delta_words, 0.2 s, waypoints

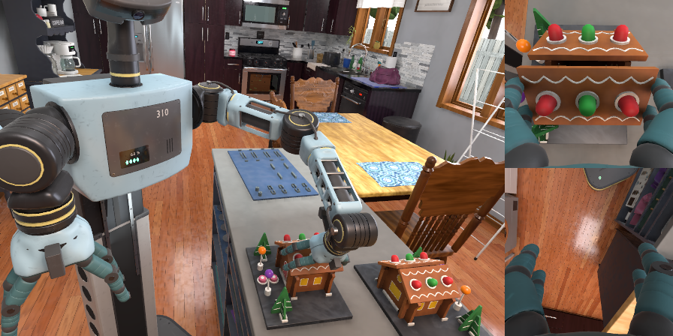R -221 363 300, 0 100 0, 85 0 53, 112, tips 19 -66 131, 19 66 131, -19 66 131, -19 -66 131. L 199 533 612, -11 82 56, 98 0 20, 112, tips 18 76 125, 19 -78 123, -19 -78 123, -19 76 125. Base. Camera 653, 3 43 90, 100 -8 0

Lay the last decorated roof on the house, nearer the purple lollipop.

R right 0 tipaway 0i500500500m500500500r500500500 L left 1 down 5 away 3t500485506i500522508m500521508r500480507 B500500500
